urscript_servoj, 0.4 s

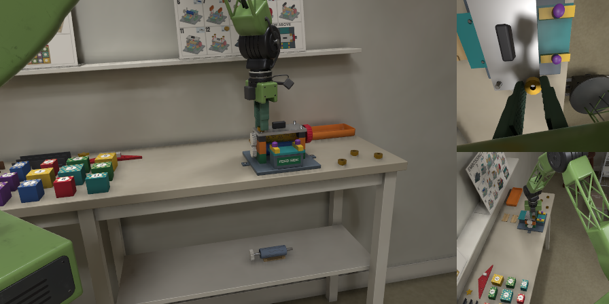R joints 2 44 104 0 32 35, 859 -27 113, 0 0 -100, -60 -80 0, 24. Torso joints 681. Base. Camera -22 -497 382, 79 53 -32, 54 -84 -5
servoj([0.0342, 0.7758, 1.8096, 0.0004, 0.5538, 0.6038])
rq_move(197)
set_torso([0.681])
set_base([0.000, 0.000, 0.0000])

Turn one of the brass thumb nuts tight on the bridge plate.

servoj([0.0331, 0.7768, 1.8076, 0.0005, 0.5576, 1.2739])
rq_move(255)
set_base([0.000, 0.000, 0.0001])
